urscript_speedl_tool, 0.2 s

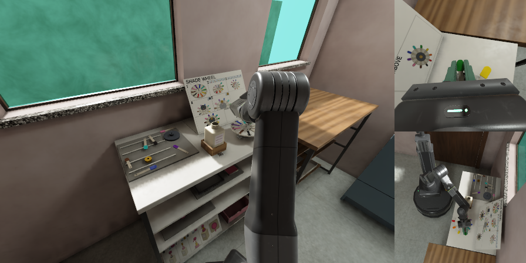R 321 430 785, 37 73 57, 78 8 -62, 17. Base. Head 42 34. Camera 496, 0 55 83, 100 0 0

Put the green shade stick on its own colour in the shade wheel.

speedl(in_tool([-0.014, -0.001, 0.014, 0.01, 0.00, 0.06]), a=5)
rq_move(184)
set_base([0.000, 0.000, 0.00])
set_head([0.00, 0.00])
